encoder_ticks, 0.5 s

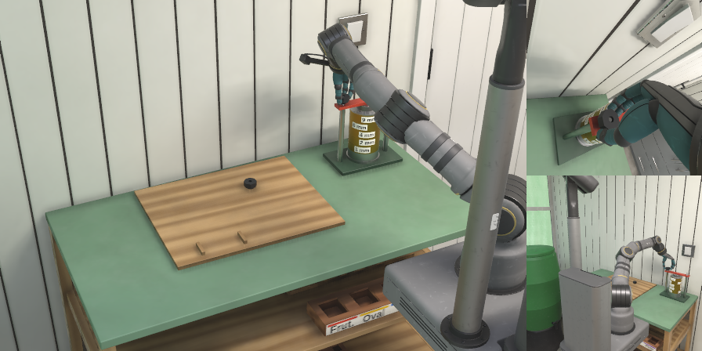R joints -40 57 -67 54 25 68 48, 637 28 198, 0 1 -100, 61 -79 -1, 31, tips 12 16 104, 17 61 106, 3 60 106. Torso joints 573. Base. Camera -918 964 1096, 77 -36 -53, -42 -91 -1
1597,2695,1281,2659,2330,2819,2595,31,12,16,104,17,61,106,3,60,106,573,0,0,2048

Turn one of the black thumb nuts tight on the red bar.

1843,2454,1691,2837,2507,2601,1613,41,12,12,104,17,66,106,3,66,106,573,0,0,2048
